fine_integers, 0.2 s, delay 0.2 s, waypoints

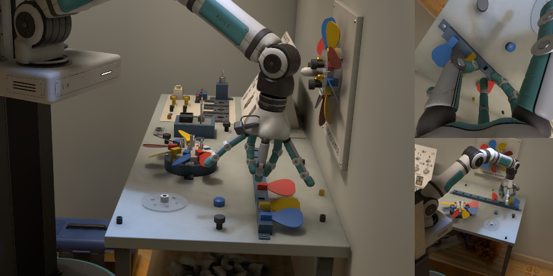R 717 -86 100, -11 -3 -99, -31 95 1, 28, tips 0 -22 146, 112 -36 129, 13 18 146, -13 18 146, -110 -36 132. Camera 1183 -1358 614, -40 86 -31, 90 43 3
71684,-8607,9967,4802,-29903,191,2782,0,-2162,14621,11202,-3626,12927,1292,1802,14624,-1295,1770,14639,-10996,-3585,13181

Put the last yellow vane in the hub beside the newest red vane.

73705,-10099,8693,6017,-29754,348,2878,0,-2158,14624,11173,-3627,12935,1246,1746,14621,-1250,1716,14637,-11309,-3694,12858
